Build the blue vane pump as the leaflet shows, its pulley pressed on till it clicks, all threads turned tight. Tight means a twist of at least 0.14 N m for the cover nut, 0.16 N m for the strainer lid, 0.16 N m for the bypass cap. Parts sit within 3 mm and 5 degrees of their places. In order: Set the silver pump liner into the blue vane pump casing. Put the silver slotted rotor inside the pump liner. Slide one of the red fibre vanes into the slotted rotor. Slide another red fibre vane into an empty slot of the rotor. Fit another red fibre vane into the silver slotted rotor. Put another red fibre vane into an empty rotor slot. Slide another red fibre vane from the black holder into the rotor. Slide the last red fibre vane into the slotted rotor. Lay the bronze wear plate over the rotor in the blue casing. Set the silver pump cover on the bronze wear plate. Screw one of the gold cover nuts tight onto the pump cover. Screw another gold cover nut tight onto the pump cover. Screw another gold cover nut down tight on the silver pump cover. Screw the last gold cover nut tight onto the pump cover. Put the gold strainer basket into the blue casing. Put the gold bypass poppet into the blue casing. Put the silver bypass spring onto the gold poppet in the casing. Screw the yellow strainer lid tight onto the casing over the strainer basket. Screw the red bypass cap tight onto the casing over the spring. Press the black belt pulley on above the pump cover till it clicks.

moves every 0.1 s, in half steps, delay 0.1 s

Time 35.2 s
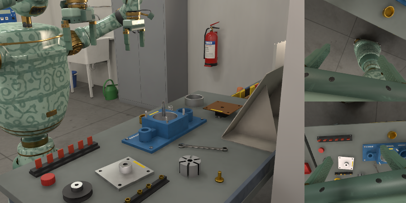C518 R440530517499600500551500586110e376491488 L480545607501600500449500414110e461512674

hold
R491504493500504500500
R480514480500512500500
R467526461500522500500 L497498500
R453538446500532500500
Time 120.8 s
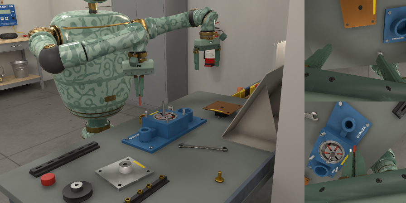C518 R489577523498600500401498485004e423535498 L561568593500600500413500451103e557517666

R576486559500476500500e578488553
R563492549500480497500
R538498529
hold
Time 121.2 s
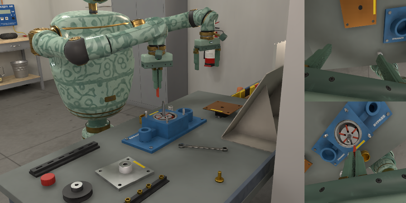C518 R504575534498600499405498470004e440531509 L561568593500600500413500451103e557517666

R498498499501500498500
hold
R500502500
R500510500
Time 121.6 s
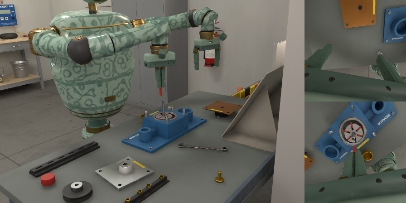C518 R507574536499600500406499467004e441531510 L561568593500600500413500451103e557517666

R500520500
R498538499
R499554502501500498500
R499562502
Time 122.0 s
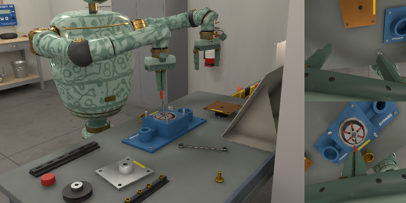C518 R507579536499600500406499467004e441534510 L561568593500600500413500451103e557517666

R500560500
R498550499
R498542499
R499534502
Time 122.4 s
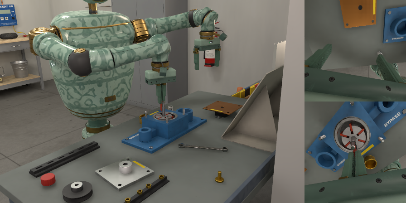C518 R507591536499600500406500467004e440542510 L561568593500600500413500451103e557517666

R499530502
R499528502
R500526500e499504502
R500520500
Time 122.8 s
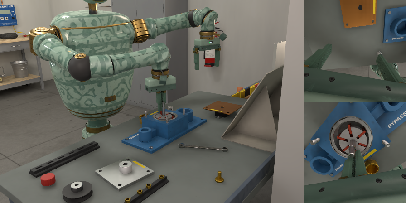C518 R507598536499600500406500467004e440547511 L561568593500600500413500451103e557517666

R500510500
R499504502
hold
hold
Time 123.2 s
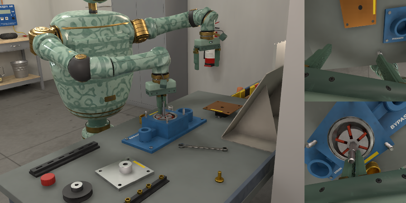C518 R507601536500600500406500467004e440547511 L561568593500600500413500451103e557517666

R498500499
R498500499500500500510
hold
hold
hold
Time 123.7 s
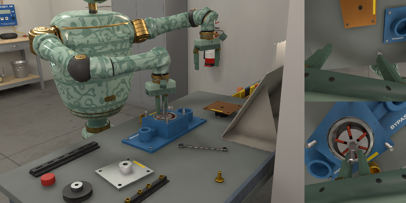C518 R507602536500600500406500467014e439547511 L561568593500600500413500451103e557517666

R499496502
R499476502
R500452500
R495426496
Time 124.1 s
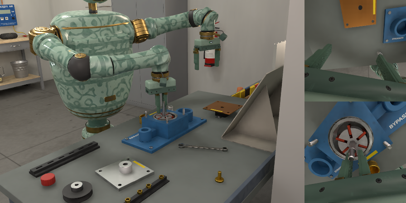C518 R507599536500600500406500467014e440546511 L561568593500600500413500451103e557517666

R486410492
R464418477
R441436465500502500500
R424452451
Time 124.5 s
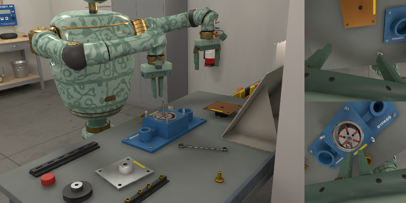C518 R502582533500600500406500467014e437536507 L561568593500600500413500451103e557517666

R415462444499504502500
R409466442
R407466440500504503500e410486460
R407466440502504501500
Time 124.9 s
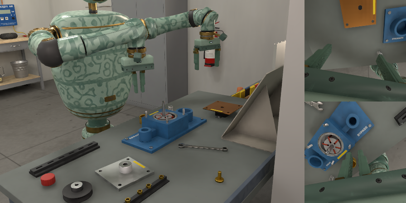C518 R484573521500600500405500469014e421530496 L561568593500600500413500451103e557517666

R409466442
R409466442499504502500
R409466442
R407466440500504503500
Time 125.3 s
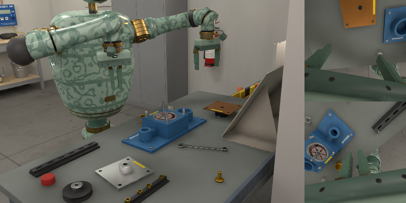C518 R465566509500600500404500472014e400527490 L561568593500600500413500451103e557517666

R407466440
R409466442500504503500
R409466442
R408466439499504502500
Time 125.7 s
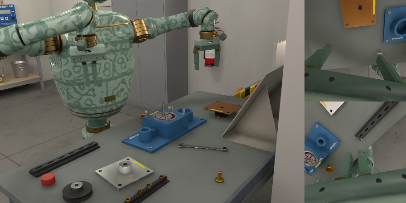C518 R446559497500600500403500475014e379522490 L561568593500600500413500451103e557517666

R409466442
R410466443500504500500
R419470447
R438478459500502503500
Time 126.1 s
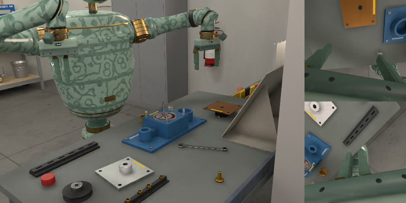C518 R430552486500600500403500477014e361518495 L561568593500600500413500451103e557517666

R460486474500502503500
R481494488
R494498495
hold
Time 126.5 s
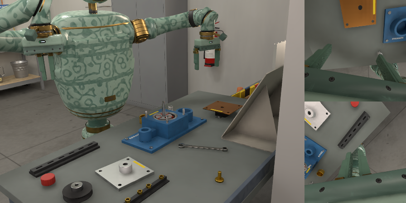C518 R420549480500600501403500478014e355517498 L561568593500600500413500451103e557517666

hold
B500500501
B501497507
B502491520
B504485535
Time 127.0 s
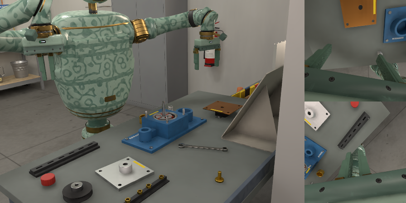C518 R420549480499600501403500478014e355517497 L561568594500600500413500451103e556517666

B506479548
B507474559
B508471568
B510469573
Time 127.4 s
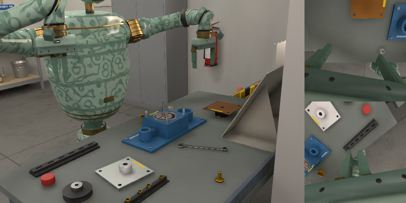C518 R434549473499600501406500465014e367517482 L558568605500600500420500440103e544517676

B510468575
B510468574
B509470570
B508473562
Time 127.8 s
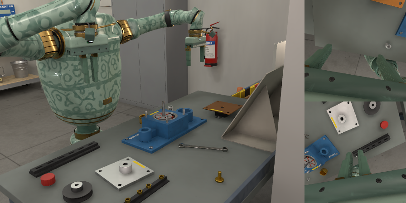C518 R458549467499600501416500445014e391517461 L551568622500600500435500424103e521517689

B506477554
B505482542
B503488528
B502494513
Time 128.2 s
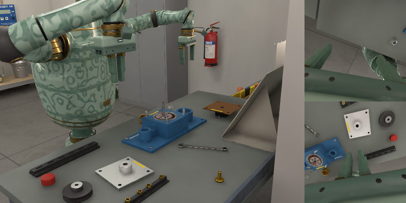C518 R477549465499600501426500432014e411517448 L543568634501600500448500414103e503517694

hold
hold
hold
hold
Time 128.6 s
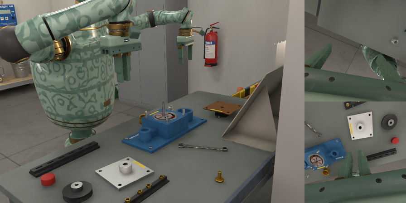C518 R479549465499600500428500431014e414517447 L541568635500600500450500413103e500517695

L510514490515508491460
L522530479530518481460
L534546460545530469460
L544554443555540459464
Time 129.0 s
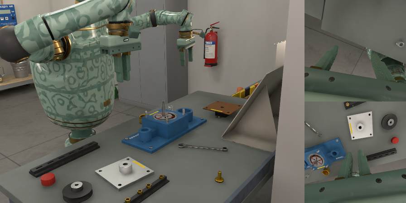C518 R479549466499600500428500431014e414517447 L544571633507599510446512417064e504516691

L547556427554548453500
L544550415547552453500
L535546406537556453500
L524542397527558455500
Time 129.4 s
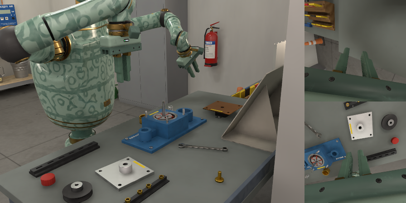C518 R479549465499600500428499431014e414517447 L553583619544582537435558450028e519516667

L512538390518558458500
L503536386511558460500
L493534385504556465500
L486530391501554470500
